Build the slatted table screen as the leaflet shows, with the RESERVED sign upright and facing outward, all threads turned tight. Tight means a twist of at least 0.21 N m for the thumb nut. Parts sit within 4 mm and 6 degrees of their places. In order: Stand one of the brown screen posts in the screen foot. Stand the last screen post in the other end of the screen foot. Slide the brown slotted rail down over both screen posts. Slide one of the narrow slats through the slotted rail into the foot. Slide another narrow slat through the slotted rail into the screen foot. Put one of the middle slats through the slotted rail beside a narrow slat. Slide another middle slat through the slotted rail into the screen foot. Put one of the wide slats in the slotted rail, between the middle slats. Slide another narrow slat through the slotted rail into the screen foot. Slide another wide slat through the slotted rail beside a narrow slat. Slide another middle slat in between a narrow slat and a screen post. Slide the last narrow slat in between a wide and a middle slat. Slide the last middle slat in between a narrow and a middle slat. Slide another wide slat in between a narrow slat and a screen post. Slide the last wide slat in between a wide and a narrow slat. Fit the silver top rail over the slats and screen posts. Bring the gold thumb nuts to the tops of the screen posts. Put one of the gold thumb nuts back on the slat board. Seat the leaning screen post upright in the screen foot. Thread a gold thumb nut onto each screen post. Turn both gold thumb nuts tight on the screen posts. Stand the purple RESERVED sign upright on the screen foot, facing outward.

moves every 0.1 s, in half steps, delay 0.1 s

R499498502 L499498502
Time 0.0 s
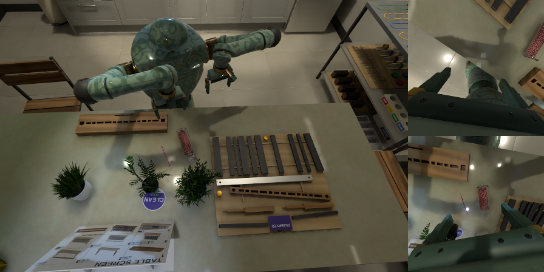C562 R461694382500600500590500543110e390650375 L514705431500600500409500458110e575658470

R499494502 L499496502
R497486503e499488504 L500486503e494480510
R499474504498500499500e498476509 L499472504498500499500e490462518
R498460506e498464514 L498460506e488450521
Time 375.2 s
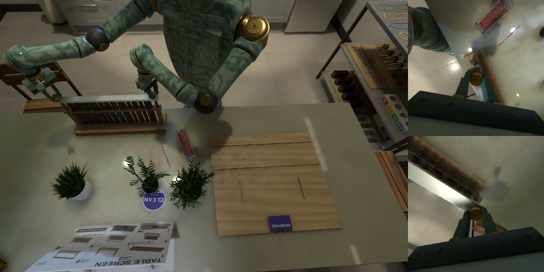C562 R328693401499600501429500430026e380652448 L438691407500600500437500422027e498657371

R504494498498526499500 L497494500
hold
hold
hold
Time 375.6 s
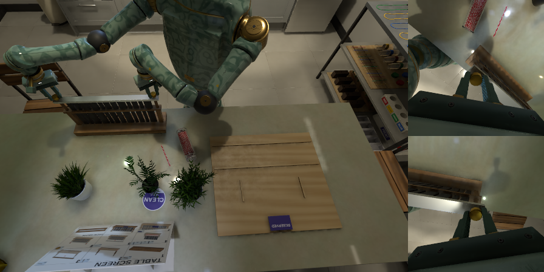C562 R328693400500600501411500455026e381653447 L438691407501600500416501445027e497659372

R504494501498498499512 L499494502499500502512
hold
hold
L500500500
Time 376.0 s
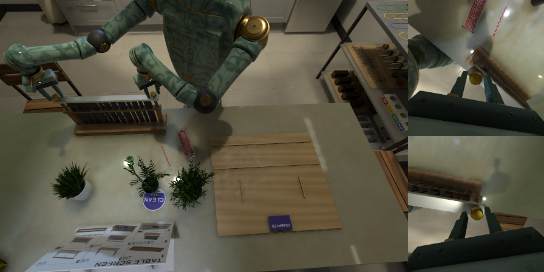C562 R329693400500600500411500455038e381653447 L438691407500600499416500445039e497658372

R500500500502474501500 L500502500502474501500
R500500500500426503500 L501502498502426501500
R502500501499392502500 L503502500500394500500
R502502501499382502500 L503500500500384500500
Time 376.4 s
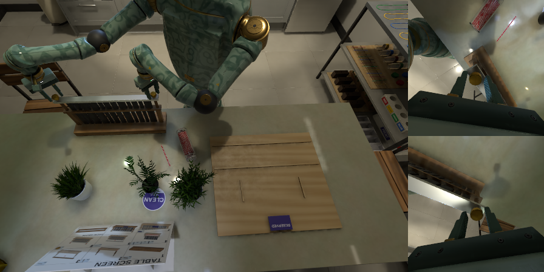C562 R329693400500600500432500427038e381653447 L438691407500600500440500420039e497656370

R502502501500380503500 L500500500499380502500e501464483
R500502500502380501500 L501502498500378503500
R500502500500380500500 L503502500502380501500
R500498500499380502500 L503500500500380500500
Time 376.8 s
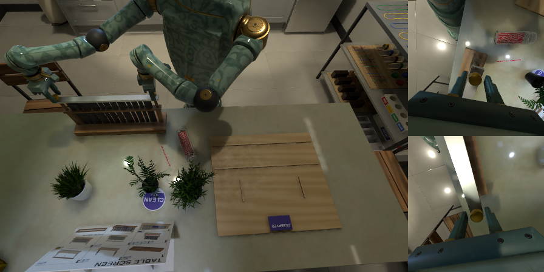C562 R329694400500600500514500401038e380653449 L438692406500600500525500403039e498648367

R502498501500380503500 L500498503500382500500e496462492
R502500501500380503500 L499498502502382501500
R502500501500382500500 L500498500502382501500
R502498501500380500500 L503498500500380500500
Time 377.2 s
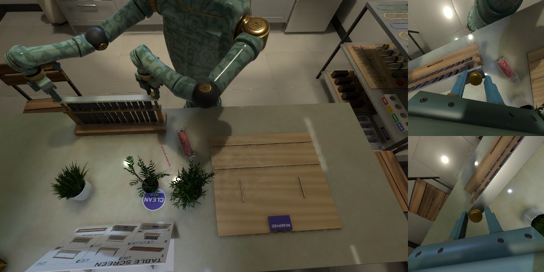C562 R329694400500600500586500448038e378653451 L438692406500600500590500457039e497639364

R499498502500380503500 L502498501500380500500e496462499
R500498500500380503500 L500498503500380500500
R502498501500380503500 L502500501500380500500
R502498501499382502500 L501500498500382500500
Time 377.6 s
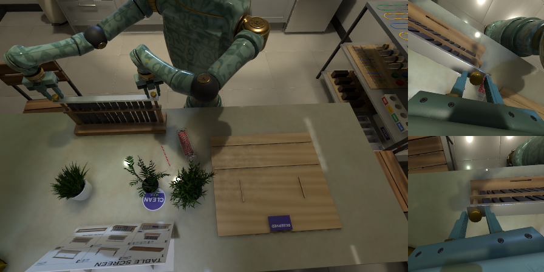C562 R329694400500600500594500534038e377651452 L438692407500600500590500544039e496631364

R500500500499380502500 L500498500502382501500
R500500500500380503500 L502498501502380501500
R502498501500380503500 L502498501500380500500
R502498501499382502500 L502498501500382500500
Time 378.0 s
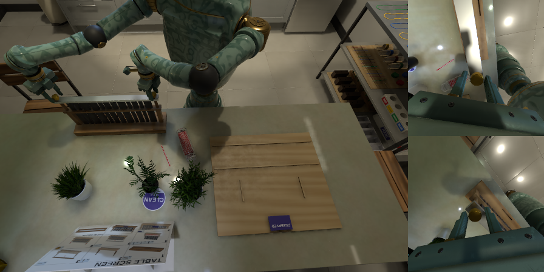C562 R329694400500600500534500594038e377651453 L438692406500600500523500597039e495621365

R500498500499380502500 L502498501500380500500e492466512
R500498500500380503500 L502498501502380501500
R500498500500380503500 L502498501502382501500
R502500501499380502500 L502500501500382500500
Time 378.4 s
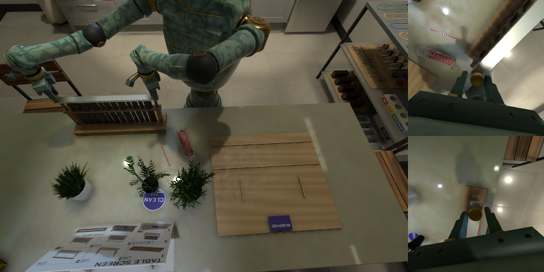C562 R329694400500600500448500585038e376650454 L438692406500600500439500579039e494613367

R502498501499408502500 L500498500500408500500
R499498502500452500500 L500498500500452500500
R500498500500486500462 L502498501500488500462
hold
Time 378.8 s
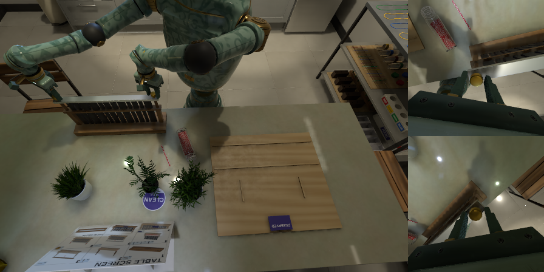C562 R328694400501600500411500546038e376650454 L438692406500600500407500537039e492606371

hold
R502500501500502500500
R502500501500528500500 L500500500500526500500
R502500501500574500500 L500500500500574500500
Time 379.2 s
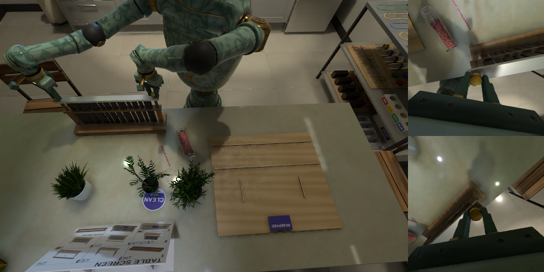C562 R329694400500600500413500549026e376650454 L438692407500600500408500539027e492606371

R500500500501608498500 L500500500500608500500
R500500500500620497500 L500500500500620500500
R502500501500620497500 L501500498500620500500
R502500501500620497500 L502500501500620500500
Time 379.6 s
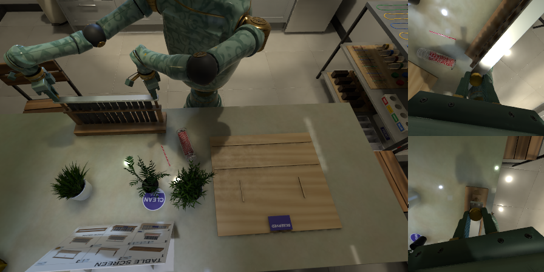C562 R329694400500600500471500596026e376650454 L438692406500600500461500592027e494613367

R502500501500622497500 L502500501498620499500
R502500501500620497500 L502500501498620499500
R502500501501618498500e498498499 L501500498498620499500
R502500501501620496500 L500500500500620500500
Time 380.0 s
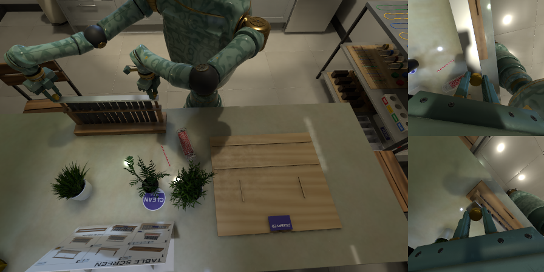C562 R329694400499600499556501583026e377651453 L438692407500600500547499588027e495622365

R502500501501622496500 L500500500499620502500e507548495
R503500503501622496500 L500500500499620502500
R504500501501620496500 L500500500500620500500
R504500501501618496500 L500500500498618499500
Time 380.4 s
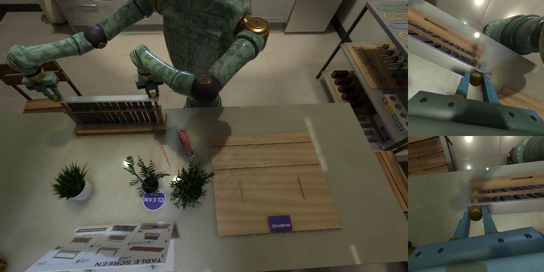C562 R328694400499600500600501508026e377652453 L438692406500600501598500519027e497631364

R504500501500618494500 L502500501497618500500e500542506
R504500501498622496500 L502500501500622500500
R506500500498620496500 L500500500500620500500
R506500500498620496500 L499500502498620499500
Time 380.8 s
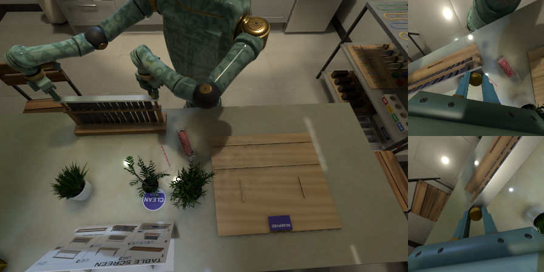C562 R328694401499600500569501428026e378652452 L438692406500600501577501436027e498640364

R504500498498620496500 L499500502498618499500e498542514
R504500498498620496500 L497500500497620500500
R505500497498620496500 L497500500499620502500
R505500497497620497500 L497500500500620500500
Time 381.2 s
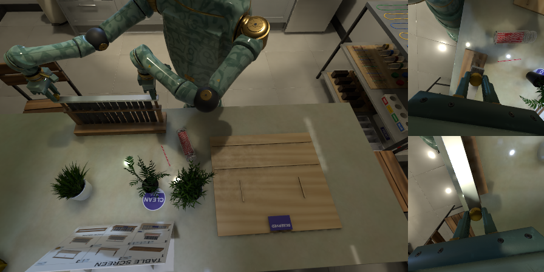C562 R328694401499600501489501401026e379652450 L438692406500600500499500400027e498648367

R505500497497620497500 L497500500500622500500e499544520
R505500497497620497500 L499500502499620502500
R505500497497594497500 L499500502499594502500
R504500498498546499500 L499500502500546500500
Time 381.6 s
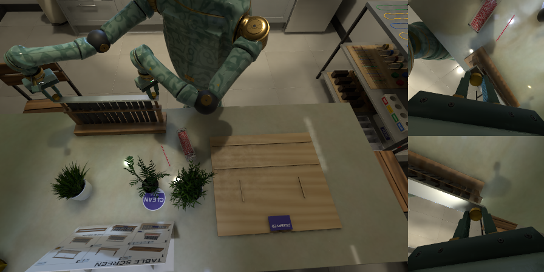C562 R328694401500600501417500445026e381653447 L438692406500600500423500436027e498657370

hold
hold
R501500498498498499512 L499500502500500500512
hold
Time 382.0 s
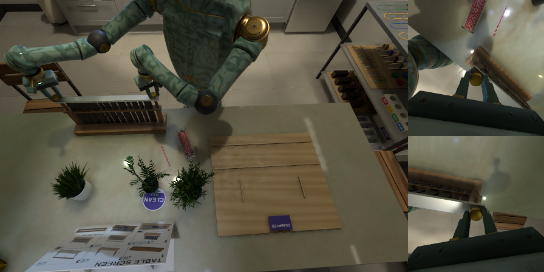C562 R329694401500600501411500455026e382653447 L438692406500600500416500446029e498658371

hold
hold
R502498501499492502500 L500500503500490500500
R502498501499452502500 L500500503500450500500
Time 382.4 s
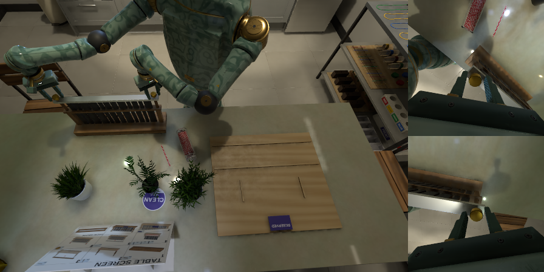C562 R329694400500600500411500454038e382653447 L438692406500600500416500445039e498658371

R502500501500406503500 L500498500500406503500e502474486
R500498500500384503500 L501498498500386503500
R501498498502380501500 L502498501502380501500
R500498500500380500500 L502498501500378500500e497462485
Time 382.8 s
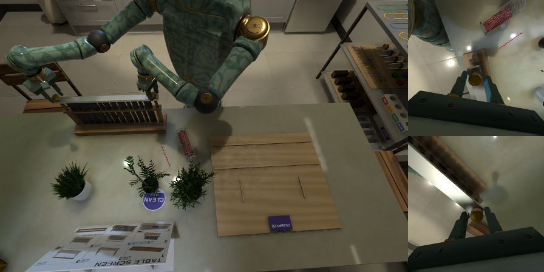C562 R329694400500600500460500408038e381653448 L438692406500600500469500405039e498653369

R502498501499380502500e487498512 L500498500500380500500
R502500501499380502500 L500500500502380501500
R502498501500380503500 L500498500500382500500
R502498501500380503500 L502498501500380500500
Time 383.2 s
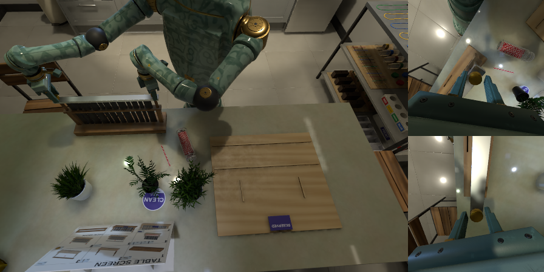C562 R329694400500600500546500411038e379653451 L438692406500600500555500416039e498645366

R500498500502382501500 L502498501500382500500
R499500502502380501500 L502500501500380500500e500466494
R502500501499380502500 L502498501502382501500
R502498501499380502500 L500498500499380502500
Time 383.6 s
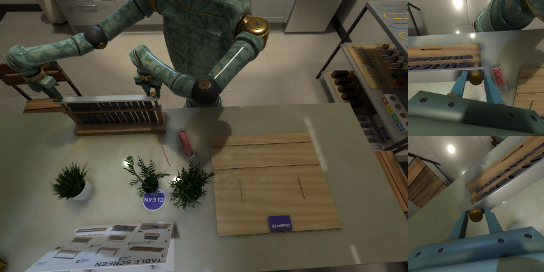C562 R329694400500600500595500468038e378651451 L438692406500600500598500478039e497636364

R502498501500380503500 L500498500500378500500
R500498500500380503500 L502498501500380500500
R500500500500380503500 L502498501500382500500
R500498500499378502500 L502498501502380501500e497464503
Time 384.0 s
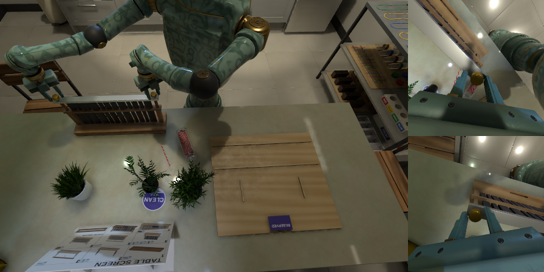C562 R329694400500600500585500553038e377651453 L438692406500600500578500562039e496627364

R502498501499380502500 L502498501502380501500
R502498501500380503500 L502498501500380500500
R502500501500380503500 L500500500500380500500
R500498500500380503500 L500500500500380500500
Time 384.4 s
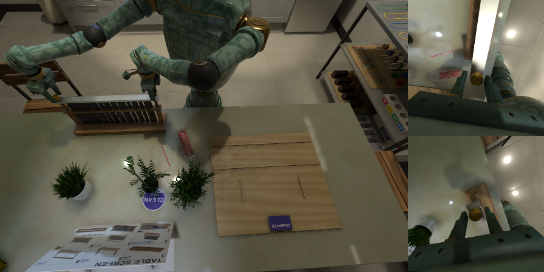C562 R329694400500600500501500600038e376651454 L438692406500600500490500599039e495618366

R500498500500380503500 L502498501500382500500
R500498500499382502500 L502498501502382501500
R502498501499390502500 L502498501502388501500
R502498501500430500500 L501498498500430500500
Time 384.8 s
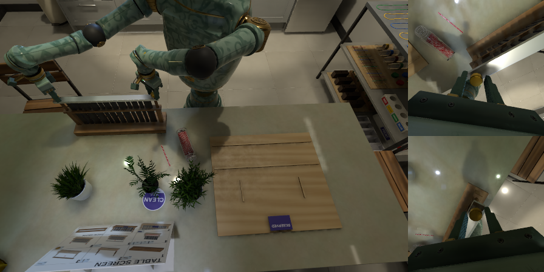C562 R329694400500600500423500564038e376650454 L438692406500600500417500555039e493609369

R500500500500474500462 L502498501500476500462
hold
hold
hold
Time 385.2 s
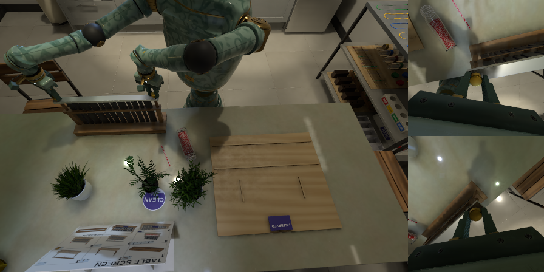C562 R329694400500600500411500546027e376650454 L438692407500600500407500537027e492605371

R502498501500508500500 L500500500500508500500
R502500501500550500500 L500500500500550500500
R502500501500594500500 L500500500500594500500
R502500501501614498500 L503500500500614500500
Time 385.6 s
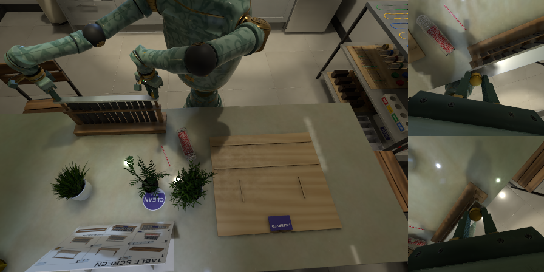C562 R329694400500600500426500567026e376650454 L438692407500600500419500559027e493607370

R500500500500618497500 L501500498500618500500
R502500501500620497500 L500500500498620499500
R502500501500620497500 L500500500497620500500e503548490
R502500501500620497500 L500500500497618500500
